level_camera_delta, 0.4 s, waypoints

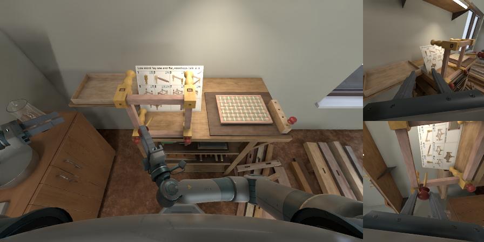R -159 514 311, -47 2 88, -23 96 -14, 38. L -556 521 392, 61 24 75, 79 -16 -59, 54. Base. Head 0 54. Camera 794, 0 81 58, 100 0 0

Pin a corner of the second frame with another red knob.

R398455489520468486462 L500500500499500500500 B500500500
